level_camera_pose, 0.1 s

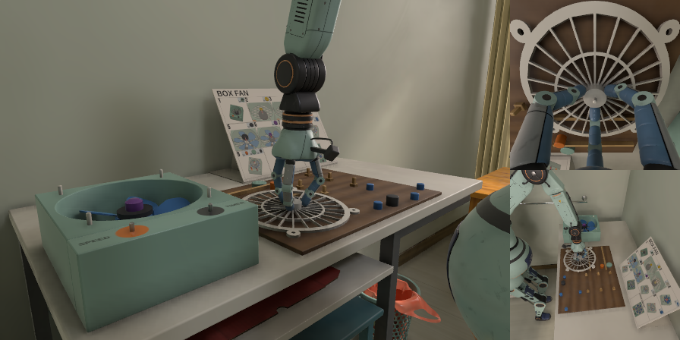R 76 220 695, -4 100 4, -99 -3 -17, 33, tips 0 -24 147, 21 12 147, -21 12 147. Base. Camera 255, 0 22 98, 100 2 0
R519555424496600504401497483033t500500500i500500500m500500500 B500500500

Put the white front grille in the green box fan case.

R519555424496600504401497483016t500510496i488493495m513493494
